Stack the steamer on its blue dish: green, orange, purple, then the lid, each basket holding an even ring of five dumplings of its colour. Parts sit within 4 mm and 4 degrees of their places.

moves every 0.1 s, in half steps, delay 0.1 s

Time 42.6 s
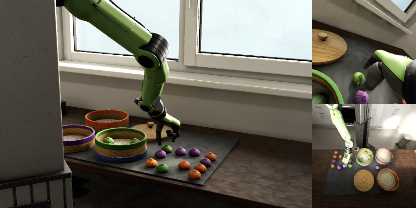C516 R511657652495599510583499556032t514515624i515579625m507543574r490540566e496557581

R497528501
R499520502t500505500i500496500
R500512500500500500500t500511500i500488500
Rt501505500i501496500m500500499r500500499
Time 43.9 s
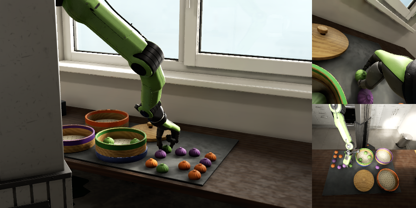C516 R511661652494599509583500556020t515522624i515570626m506543569r490540561e492561581

Rm500501498r500501499
hold
hold
R500484500501502498500
R497464501502504496500
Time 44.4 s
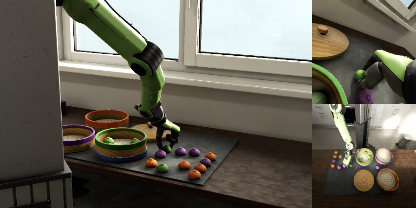C516 R511661652495599509583500556020t515522624i515569626m506544566r490541560e493561581

R487438507502512492500
R470422509506520489500
R449418512506528489500
R430428509506532489500
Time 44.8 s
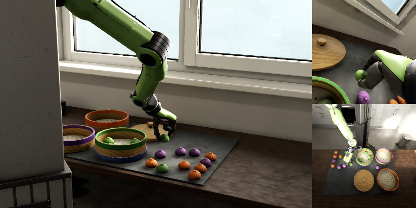C516 R506646653502599512589493545020t515523624i515569626m506544566r490541560e499552582

R416448506503536495500
R409466502502538501500
R408488499499538506500
R410504500494536511500t501506500i500495499r500501499
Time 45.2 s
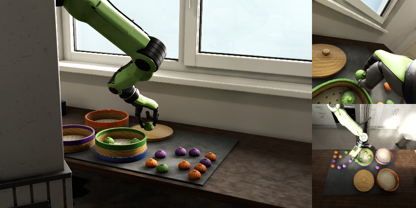C516 R489638654506599512598491520019t515523624i515569626m506544566r490541560e492562583

R414516514492534511500
R422522529493532514500
R436532541495526513500
R454542541497520514500i501494499
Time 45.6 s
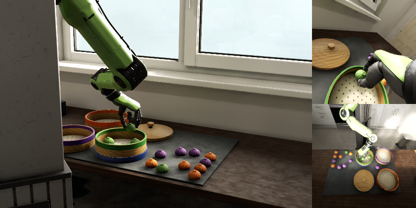C516 R472643658499600507600501498019t515523625i515569625m506544566r490542559e475576589

R474548527499512511500
R489548512500506509500
R499540502499502506500
R500528500
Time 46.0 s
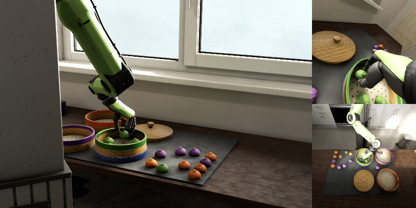C516 R469652662493600506599507491018t516523625i515569625m506544566r490542559e467580593

R501518498
R500510500t500504499i500496499
R500504500500502500500t500501500i500499500
Rt500499500i500501500
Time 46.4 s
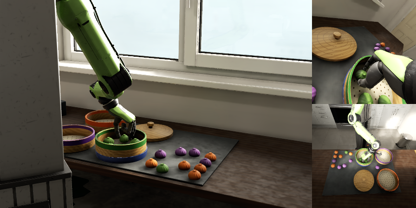C516 R469655662492600506599508491019t515523625i515569625m506544566r490542559e466581594

R500500500500500500500t500498500i500502500
Rt500497500i500504500
Rt500496500i500505500
Rt500495500i500506500m500499504r500499503
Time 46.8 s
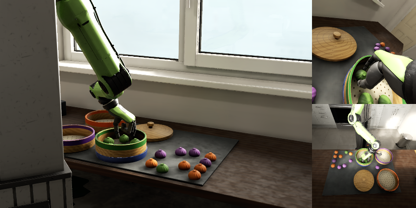C516 R469655662492600506599508491023t515520625i515572626m506544566r490542559e466581594

Rm500500505r500499505
Rm500500506r500499505
Rm500500504r500499504
Rm500500503
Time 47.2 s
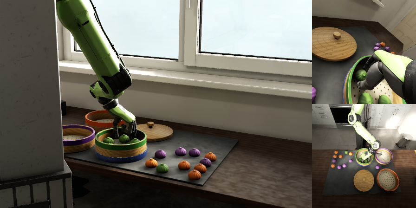C516 R469655662492600506599508491029t515516625i515577626m506544573r490541564e466581594

hold
Rr500500501
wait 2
R500480500501498498500
R504462493500496496500t500498500i500502500
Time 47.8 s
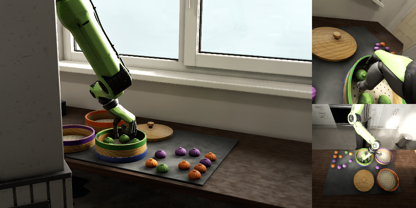C516 R469653662493600506599508491030t515516625i515577626m506544574r490540566e467580594

R516450465497490489500
R532452435493482487500
R542456411490478485500
R547464402490478485500
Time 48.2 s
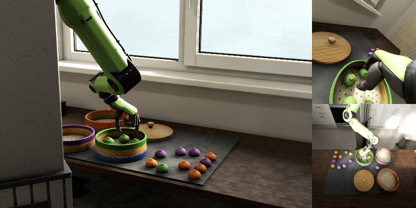C516 R475644651501600502600499502032t515514625i515579626m506544574r490540566e478574584

R551474403487478486500
R555482404487480486500
R560498407488484489500
R564512407486486493500
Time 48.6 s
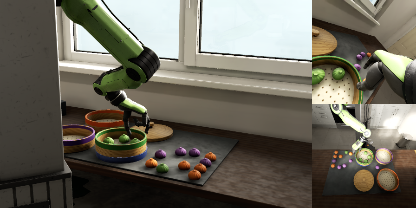C516 R487640631511599494598491517032t515514625i515579626m506544574r490540566e492561573

R567528411486488497500
R566538417487490500500
R559542427487492502500
R550540438489494503500
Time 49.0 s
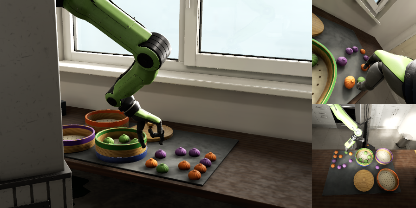C516 R500647613512598486596492525032t515514625i515579626m506544574r490540566e497552566

R538536454491494504500
R525530470495496504500
R512520486498498504500
R505512494501498503500
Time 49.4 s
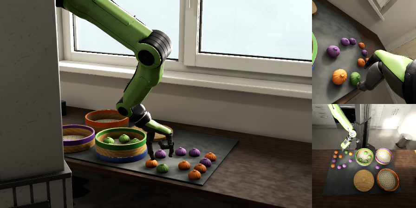C516 R506653606510598482596496528032t515514625i515579626m506544574r490540566e497551563

R500506500
R500502500500500500500
hold
hold
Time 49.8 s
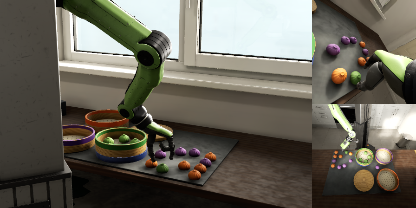C516 R506654606509598482596497529032t515514625i515579625m506544574r490540566e497551563

R499508502499500502500
R499518502
R500526500498502504500
R500530500
